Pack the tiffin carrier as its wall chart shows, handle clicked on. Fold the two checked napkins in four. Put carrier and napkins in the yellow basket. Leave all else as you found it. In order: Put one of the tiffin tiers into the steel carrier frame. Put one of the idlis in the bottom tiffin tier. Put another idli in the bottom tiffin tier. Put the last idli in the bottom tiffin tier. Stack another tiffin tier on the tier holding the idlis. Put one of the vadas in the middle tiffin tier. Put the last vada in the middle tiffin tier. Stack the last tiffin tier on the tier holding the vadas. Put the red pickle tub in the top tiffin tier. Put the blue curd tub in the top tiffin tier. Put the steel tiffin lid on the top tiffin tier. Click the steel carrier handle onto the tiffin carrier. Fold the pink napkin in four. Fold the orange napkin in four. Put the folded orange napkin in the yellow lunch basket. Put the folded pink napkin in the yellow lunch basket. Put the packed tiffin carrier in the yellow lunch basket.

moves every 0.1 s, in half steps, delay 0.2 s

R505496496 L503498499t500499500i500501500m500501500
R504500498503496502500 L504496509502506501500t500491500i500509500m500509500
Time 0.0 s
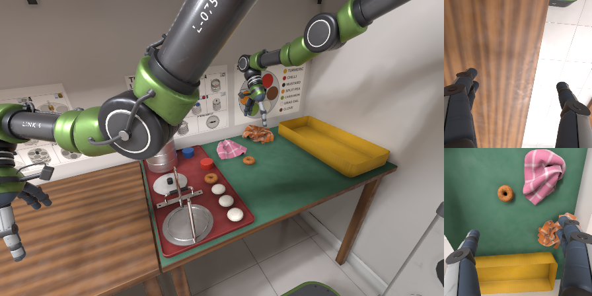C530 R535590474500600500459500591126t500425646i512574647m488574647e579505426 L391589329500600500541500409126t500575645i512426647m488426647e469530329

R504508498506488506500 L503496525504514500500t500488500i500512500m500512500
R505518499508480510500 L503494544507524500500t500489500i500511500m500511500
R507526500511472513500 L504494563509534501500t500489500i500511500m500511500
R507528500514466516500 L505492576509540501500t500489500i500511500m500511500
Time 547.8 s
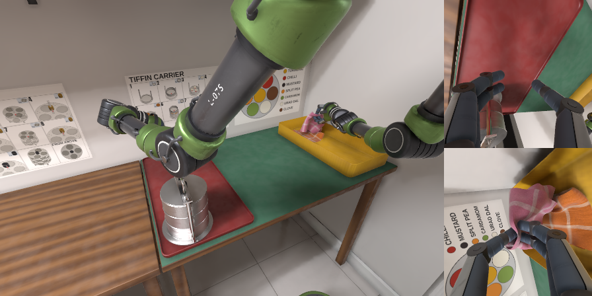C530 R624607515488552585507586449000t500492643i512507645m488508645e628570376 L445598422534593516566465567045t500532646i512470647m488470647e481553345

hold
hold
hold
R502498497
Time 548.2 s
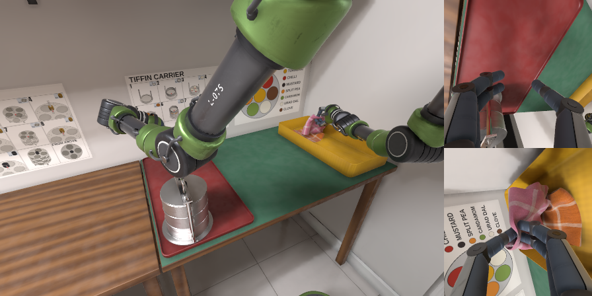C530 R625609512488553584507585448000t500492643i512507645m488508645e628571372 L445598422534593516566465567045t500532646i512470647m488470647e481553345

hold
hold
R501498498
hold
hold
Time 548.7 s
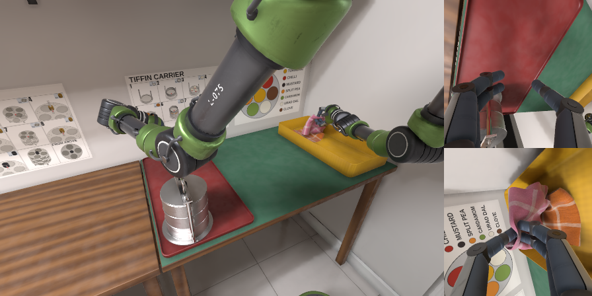C530 R625609511488553584507585448000t500492643i512507645m488508645e628571372 L445598422534593516566465567045t500532646i512470647m488470647e481553345

R501502491496500500500
R503504483493498500500
R503508476488500500500
R504512470486502501500
R505514465482504499500
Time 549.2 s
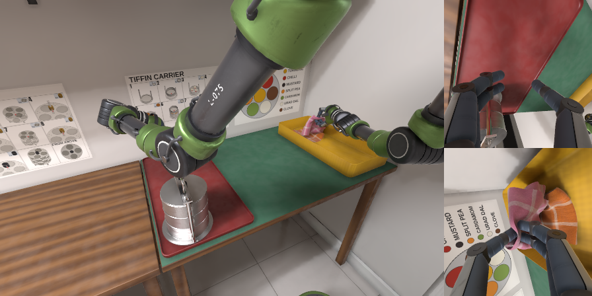C530 R625609510488555583507584446000t500492643i512507645m488508645e628571371 L445598422534593516566465567045t500532646i512470647m488470647e481553345

R504518458479506499500
R505518454479510499500
R505522449479516499500
R506522448484520500500
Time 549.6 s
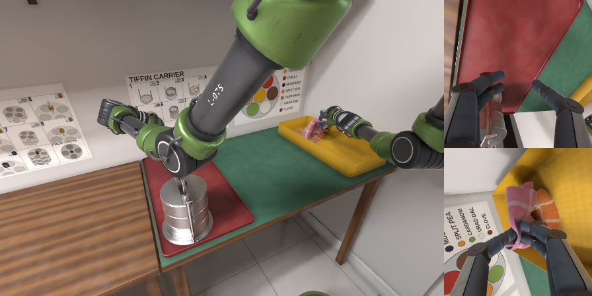C530 R625612504490563577507578437000t500492643i512507645m488508645e628572367 L445598422534593516566465567045t500532646i512470647m488470647e481553345

R506526448487522499500
R505524454491520499500
R502520462496518500500
R503518469498516499500e499502478 Le498498503
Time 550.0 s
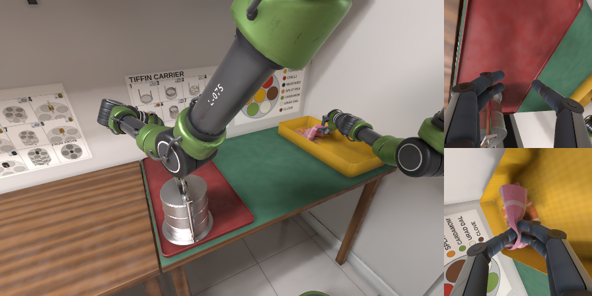C530 R626617496498570571500571430000t500492643i512507645m488508645e627573359 L445598422534593516566465567045t500532646i512470647m488470647e481553345

R500520469503516499500
R503518469505514499500
R501520468507512500500
R501516472507510500500
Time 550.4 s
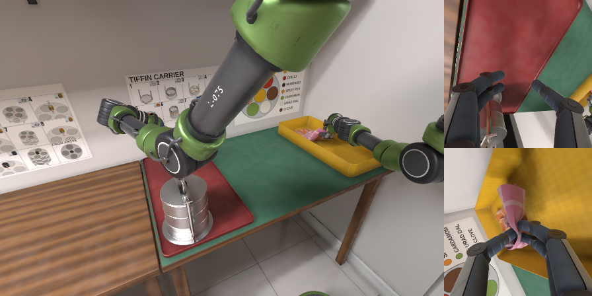C530 R627620490505571570493570429000t500492643i512507645m488508645e626574355 L445598422534593516566465567045t500532646i512470647m488470647e481553345

R500514477507508500500
R500512481507506500500
hold
R501504494
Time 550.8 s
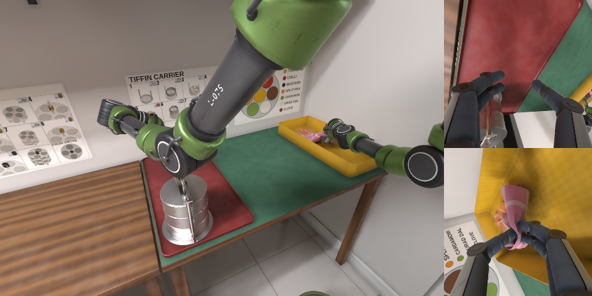C530 R627623486510568572490573433000t500492643i512507645m488508645e627573351 L445598422534593516566465567045t500532646i512470647m488470647e481553345

hold
hold
hold
hold
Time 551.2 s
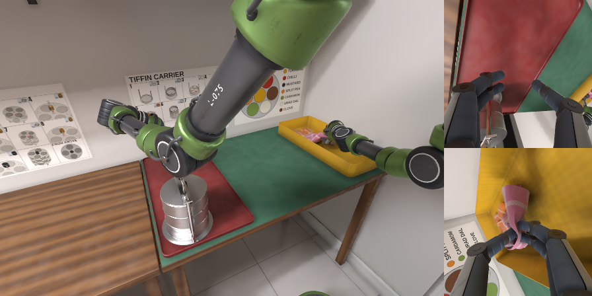C530 R627624485510567574489574434000t500492643i512507645m488508645e627573350 L445598422534593516566465567045t500532646i512470647m488470647e481553345

R502502497501502503500
R506504494500506507500
R507508492499508513500
R508512491500510516500
R509514489499512518500
R509514489499514518500
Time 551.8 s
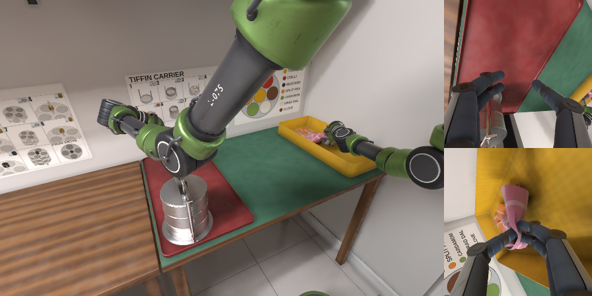C530 R627624485510567573485574434000t500492643i512507645m488508645e627573350 L445598422534593516566465567045t500532646i512470647m488470647e481553345

R509514489497514520500
R509514489497514520500
R509514489497512520500
R509514489499512518500
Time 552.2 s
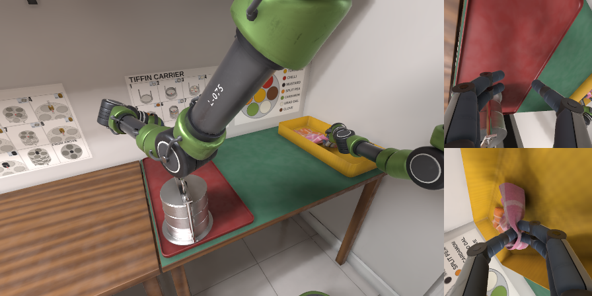C530 R628627483508569572473571435000t500492643i512507645m488508645e627573350 L445598422534593516566465567045t500532646i512470647m488470647e481553345

R506510490500510516500
R505508491500508512500
hold
hold
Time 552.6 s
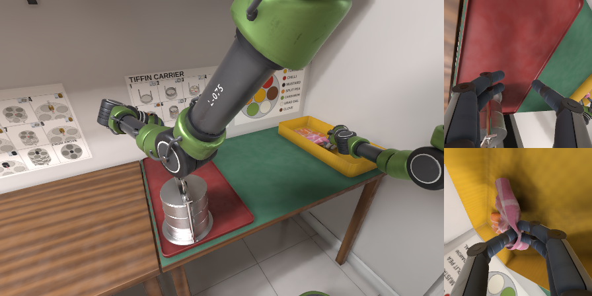C530 R629629481506570571461567437000t500492643i512507645m488508645e627573349 L445598422534593516566465567045t500532646i512470647m488470647e481553345

hold
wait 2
R501496498t500512494i500490496m500491496
Rt500502499i500500499m500500499
R501496498t500489502i500511501m500510501
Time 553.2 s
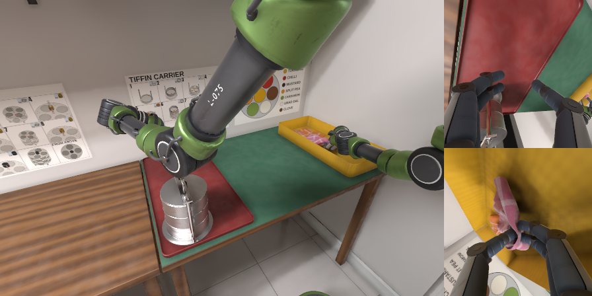C530 R630630481505571571458566437000t500492643i512507645m488508645e627573349 L445598422534593516566465567045t500532646i512470647m488470647e481553345

Rt500485503i500514502m500514502
Rt500485503i500514502m500513502
Rt500492501i500508501m500507501
Ri500503500
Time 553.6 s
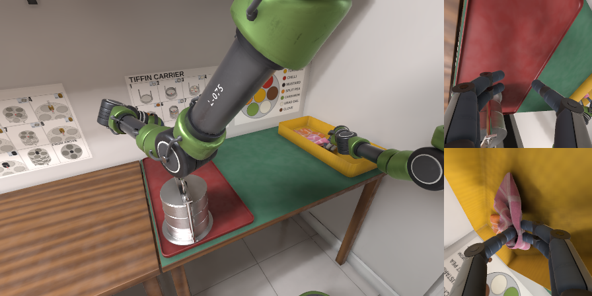C530 R630629481505571571458566437013t500485644i512515646m488515645e627573349 L445598422534593516566465567045t500532646i512470647m488470647e481553345

R503498499
hold
hold
hold
hold
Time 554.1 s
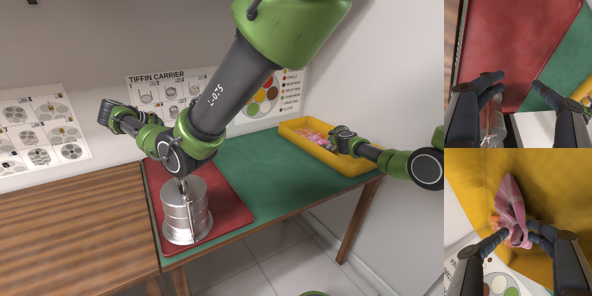C530 R630629481505571571458566437028t500477645i512522646m488522646e627573349 L445598422534593516566465567045t500532646i512470647m488470647e481553345

hold
R501498494498498499500
R501498487497496498500
R504498479493494496500
R504498474490492494500
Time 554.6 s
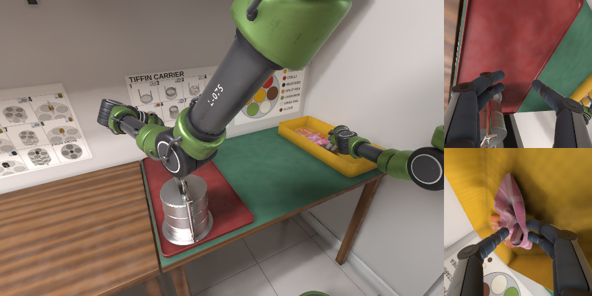C530 R630629481505571571458566437028t500477645i512522646m488522646e627573349 L445598422534593516566465567045t500532646i512470647m488470647e481553345

R505496473490490494500
R504494470490488494500
R506492471490488494500
R506490471490490494500
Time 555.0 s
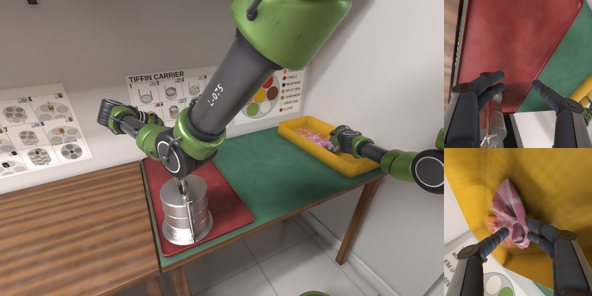C530 R630629477504574567463564432028t500477645i512522646m488522646e627573345 L445598422534593516566465567045t500532646i512470647m488470647e481553345

R509488473489490495500
R508486475488490497500
R510484476488490497500
R509484477488490497500
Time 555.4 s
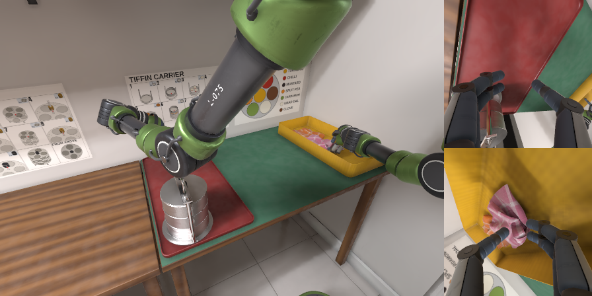C530 R631628472503578563469560427028t500477645i512522646m488522646e627573341 L445598422534593516566465567045t500532646i512470647m488470647e481553345

R509484482
R506488487494494499500
R505494491
R503496495
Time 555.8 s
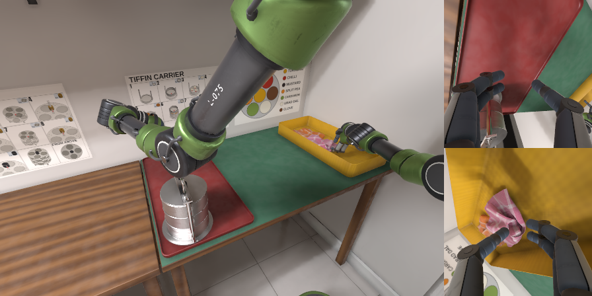C530 R632625469501582558474556421028t500477645i512522646m488522646e626572338 L445598422534593516566465567045t500532646i512470647m488470647e481553345

hold
hold
hold
R503494499504498498500
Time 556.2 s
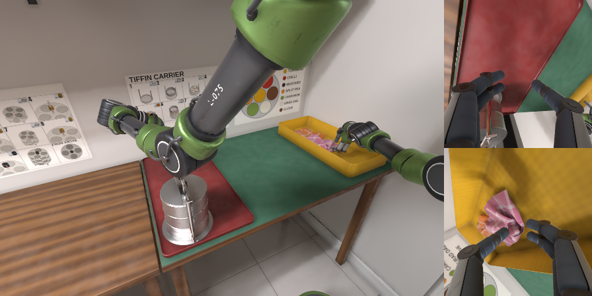C530 R633625468500583556475555420028t500477645i512522646m488522646e626572337 L445598422534593516566465567045t500532646i512470647m488470647e481553345

R502490501509494494500
R502486501511492490500
R501484503512492488500
R501482503513492487500
R501480503513490487500
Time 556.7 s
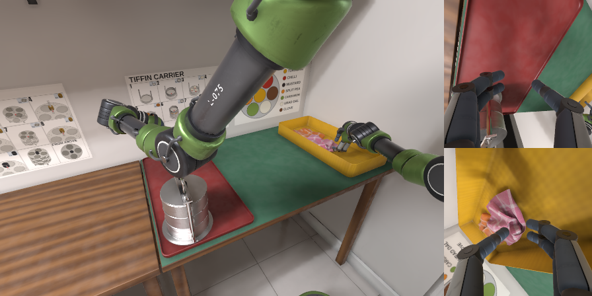C530 R633623468501581559479558421028t500477645i512522646m488522646e626572336 L445598422534593516566465567045t500532646i512470647m488470647e481553345

R501480503513488487500
R502480504513488487500
R502478504513488487500
R502478504511486486500
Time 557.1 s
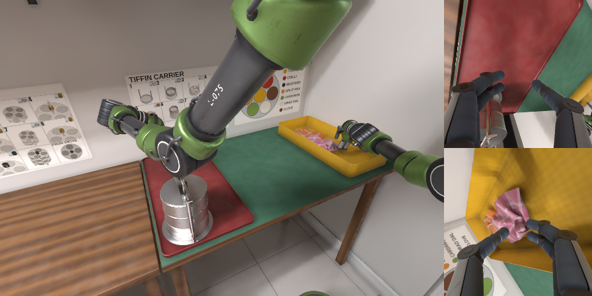C530 R633620469504576565488565425028t500477645i512522646m488522646e626572335 L445598422534593516566465567045t500532646i512470647m488470647e481553345

R501476505512484484500
R503476507510482483500
R502476508510480483500
R504476509508478484500
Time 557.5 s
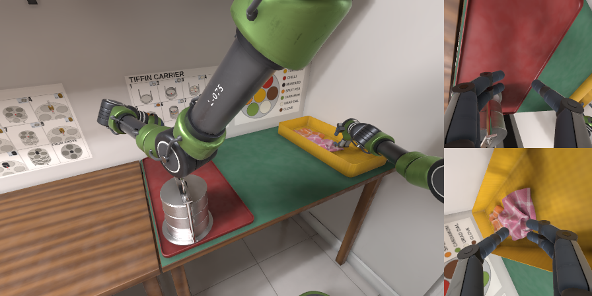C530 R633617470505571570499570429028t500477645i512522646m488522646e626572334 L445598422534593516566465567045t500532646i512470647m488470647e481553345

R504474509506476483500
R504474509504474482500
R503476511501472479500
R503478511499470478500
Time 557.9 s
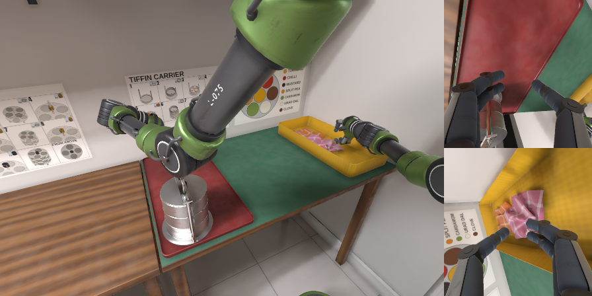C530 R633613472503567574515573433028t500477645i512522646m488522646e625572334 L445598422534593516566465567045t500532646i512470647m488470647e481553345

R503478514496468476500
R505478515493466477500
R504478516488466477500
R504480516487466476500
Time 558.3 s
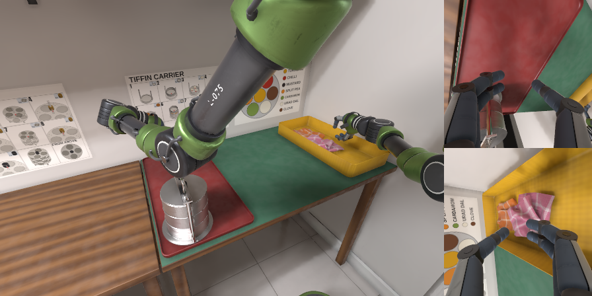C530 R633609474499567575534570438028t500477645i512522646m488522646e624572337 L445598422534593516566465567045t500532646i512470647m488470647e481553345

R504480516483466473500
R504482516481468474500
R504482516478468475500
R504484516478470475500
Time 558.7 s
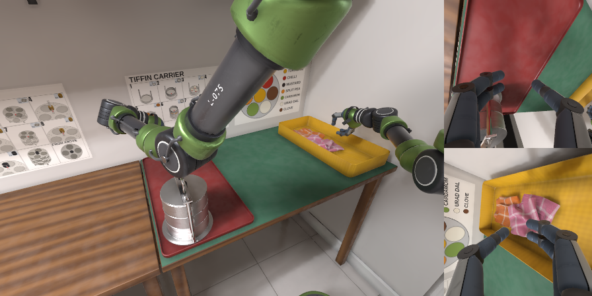C530 R633606477495572569556560442028t500477645i512522646m488522646e625573344 L445598422534593516566465567045t500532646i512470647m488470647e481553345

R504484516475472475500
R504484516475474475500
R502484515472478476500
R502486515472480476500
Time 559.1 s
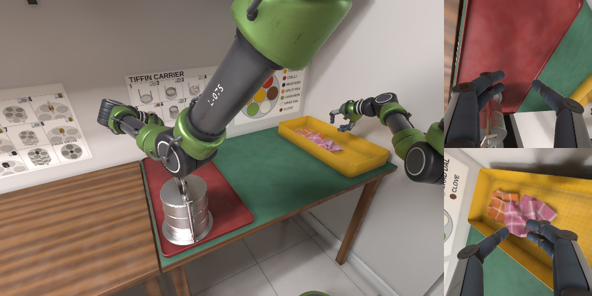C530 R633603480495581559573543447028t500477645i512522646m488522646e627573354 L445598422534593516566465567045t500532646i512470647m488470647e481553345

R501488514472482476500
R501488514471482478500
R501488514471484478500
R500488512472486481500
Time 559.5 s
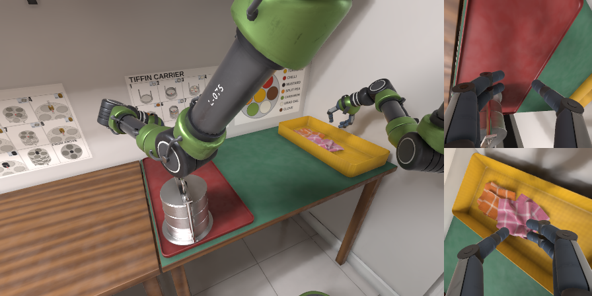C530 R634601482500589545584524452028t500477645i512522646m488522646e630572365 L445598422534593516566465567045t500532646i512470647m488470647e481553345

R500490507481492486500
hold
hold
hold
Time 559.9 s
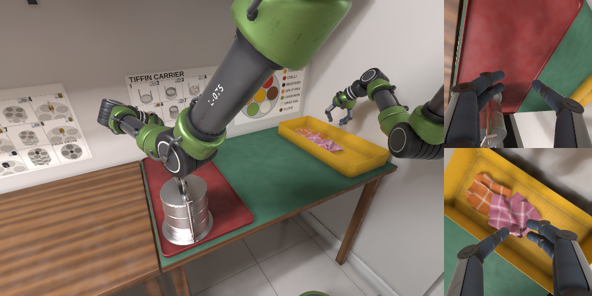C530 R634600484508595532590507456028t500477645i512522646m488522646e631570376 L445598422534593516566465567045t500532646i512470647m488470647e481553345

hold
hold
R506514506497502501500t500495500i500505500m500505500
R512530514496506500500
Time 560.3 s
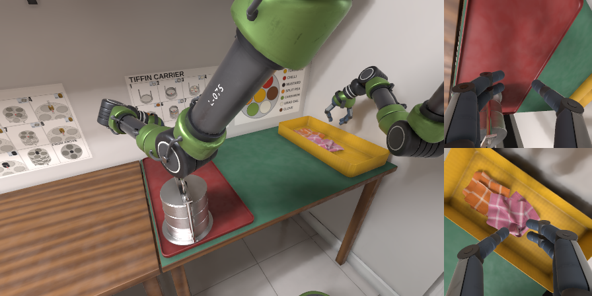C530 R634600484509595530590505457028t500477645i512522646m488522646e631570377 L445598422534593516566465567045t500532646i512470647m488470647e481553345

R519548523496510500500
R523562531494512499500
R526568534494514499500
R526570534494516499500
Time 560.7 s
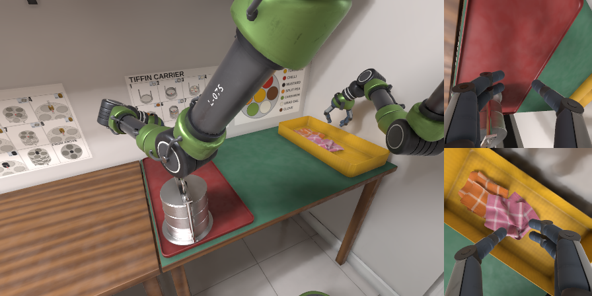C530 R635604486510596528589504454037t500472645i512526647m488526646e631569379 L445598422534593516566465567045t500532646i512470647m488470647e481553345

R525574532494516499500
R523574531493516500500
R519578523
R514578516498506499500
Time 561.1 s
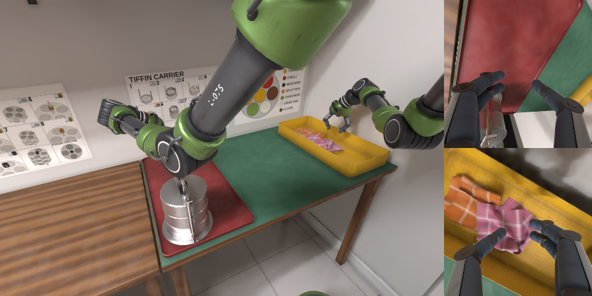C530 R639615492512597523585502447038t500472645i512527647m488527646e632567384 L445598422534593516566465567045t500532646i512470647m488470647e481553345

R508566507
R502550501
R501528498500500500500
hold
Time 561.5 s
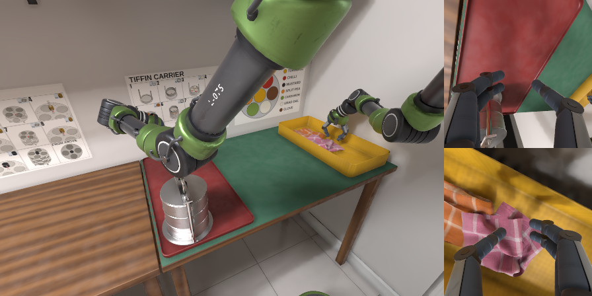C530 R642628495514597520582500443038t500472645i512527647m488527646e634565389 L445598422534593516566465567045t500532646i512470647m488470647e481553345

hold
hold
hold
R499500497
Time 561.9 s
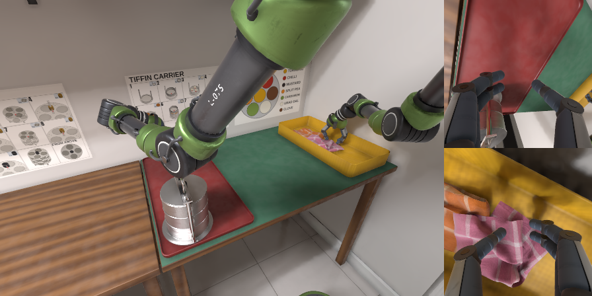C530 R642632495514597520582500443038t500472645i512527647m488527646e634565390 L445598422534593516566465567045t500532646i512470647m488470647e481553345

R499502497
R499506497
R501508498
R500508500
R500508500
R500508500
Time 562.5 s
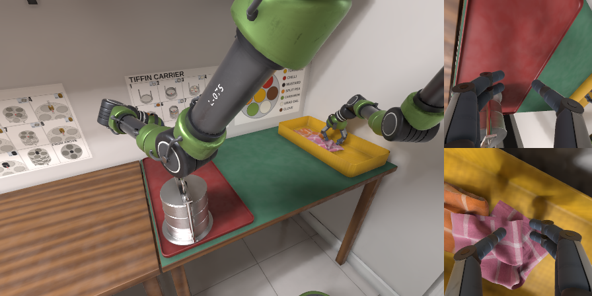C530 R642633495514597520582500443038t500472645i512527647m488527646e634565390 L445598422534593516566465567045t500532646i512470647m488470647e481553345

R501508498
R501506498
hold
hold
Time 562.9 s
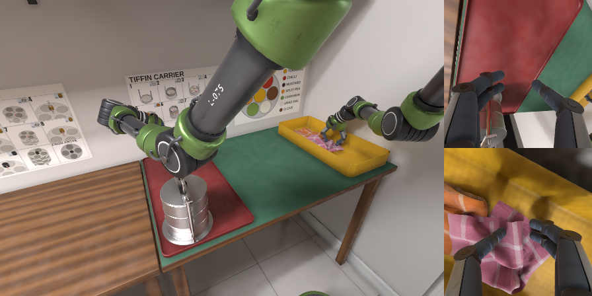C530 R642635495514597520582500443038t500472645i512527647m488527646e634565390 L445598422534593516566465567045t500532646i512470647m488470647e481553345

hold
R499500495t500504500i500496500m500496500
R495500492i500495500
Rt500505500m500496500
Rt500505500i500495500m500496500
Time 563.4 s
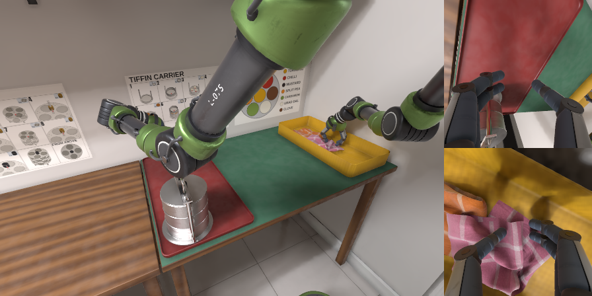C530 R642635495514597520582500443035t500473645i512525647m488525646e634565390 L445598422534593516566465567045t500532646i512470647m488470647e481553345

Ri500495500m500496500
Rt500504500i500495500m500496500
Rt500504500i500495500m500496500
Rt500504500i500495500m500496500
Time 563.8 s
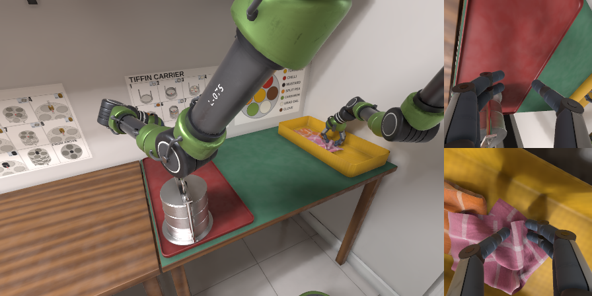C530 R641635495514597520582500443024t500479645i512519647m488521646e633565390 L445598422534593516566465567045t500532646i512470647m488470647e481553345

Rt500504500i500495500m500496500
Rt500504500i500495500m500496500
Rt500504500i500495500m500496500
Rt500504500i500495500m500496500
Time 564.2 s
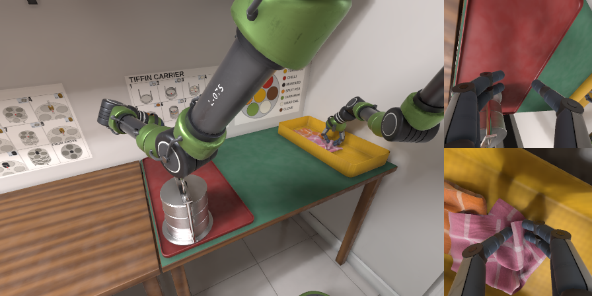C530 R641635495514597520582500443015t500483645i512514647m488517646e633565390 L445598422534593516566465567045t500532646i512470647m488470647e481553345

Rt500505500i500495500m500496500
Ri500495500m500496500
Rt500505500i500494500m500496500
Rt500505500i500494499m500496500
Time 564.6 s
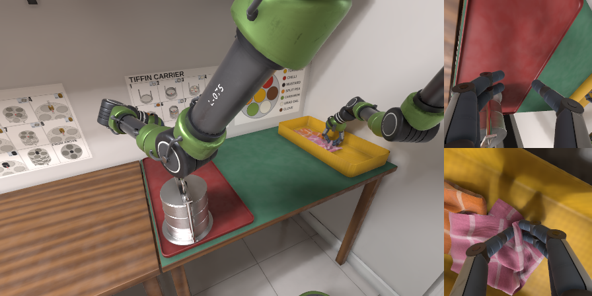C530 R641636495514597520582500443006t500488645i512509647m488513646e633565390 L445598422534593516566465567045t500532646i512470647m488470647e481553345

Rt500505500i500493499m500496500
Rt500506500i500493499m500495500
Rt500501499i500496498m500495500
Rm500494500
Rm500494499
Rm500493499
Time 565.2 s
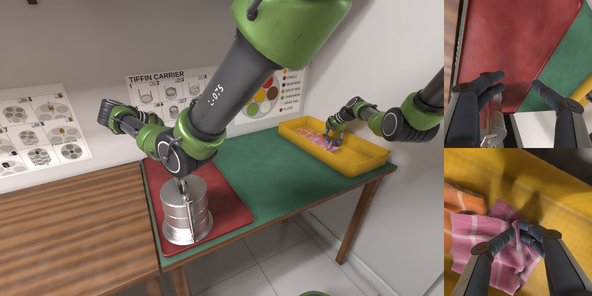C530 R641635495514597520582500443000t500491647i512508649m488509647e633565390 L445598422534593516566465567045t500532646i512470647m488470647e481553345

Rt500507497i500494497m500496498
Rt500515493i500488494m500491495
Rt500521489i500482491m500485492
Rt500521488i500483491m500484491
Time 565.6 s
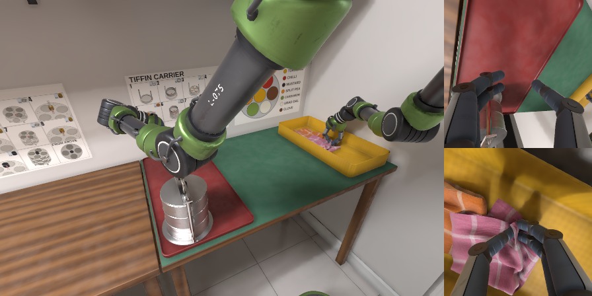C530 R641635495514597520582500443000t500489646i512506647m488505647e633565390 L445598422534593516566465567045t500532646i512470647m488470647e481553345

Rt500520490m500484492
Rt500519490
Ri500484492
hold
R502494497
R502488497502502501500
R502480497502504501500
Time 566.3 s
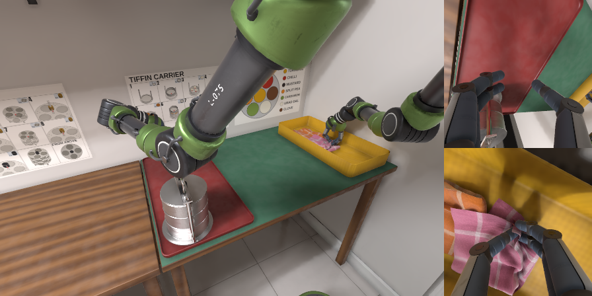C530 R641635495514597520582500443000t500493644i512504646m488504646e633565390 L445598422534593516566465567045t500532646i512470647m488470647e481553345

R500472496501506503500
R501466494501506503500
R501464494502506504500
R502468497
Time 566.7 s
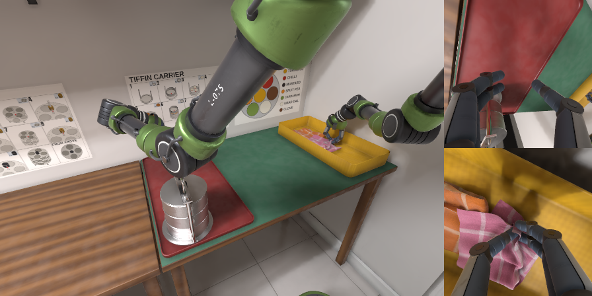C530 R641632494513597520581501441000t500493644i512504646m488504646e633566388 L445598422534593516566465567045t500532646i512470647m488470647e481553345

R502474497502504501500
R501484498
R501492498
hold
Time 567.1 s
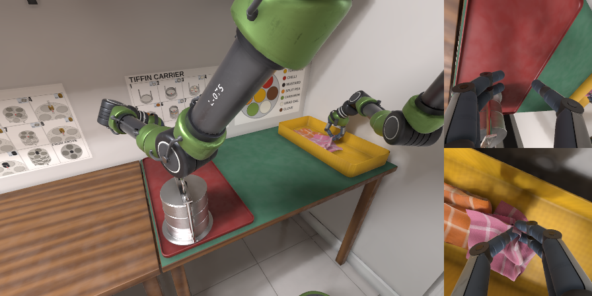C530 R642627494513597521579503439000t500493644i512504646m488504646e633566387 L445598422534593516566465567045t500532646i512470647m488470647e481553345

hold
R505496496503504502500
R508494491504508505500
R511494486506514506500
R515494483508520507500
